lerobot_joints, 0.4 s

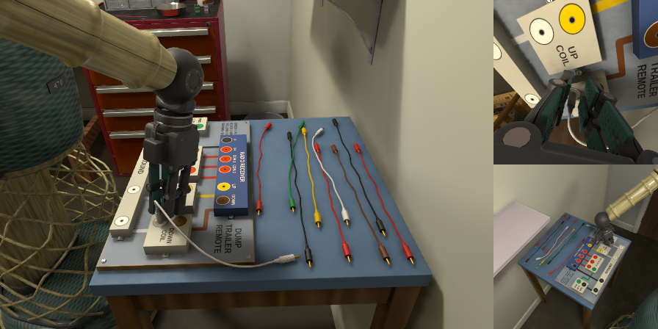R joints 134 37 36 124 108 71 -4, 579 -247 60, -11 -28 -95, 93 -37 0, 20. Torso joints 513. Camera 850 -690 493, -21 79 -58, 97 23 -3
{"j1.pos": 133.8, "j2.pos": 37.5, "j3.pos": 35.7, "j4.pos": 123.9, "j5.pos": 107.6, "j6.pos": 71.3, "j7.pos": -4.1, "grip.pos": 18, "t1.pos": 513.2}

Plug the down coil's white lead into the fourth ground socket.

{"j1.pos": 139.1, "j2.pos": 42.3, "j3.pos": 38.7, "j4.pos": 122.4, "j5.pos": 114.2, "j6.pos": 70.8, "j7.pos": -1.9, "grip.pos": 18, "t1.pos": 513.2}
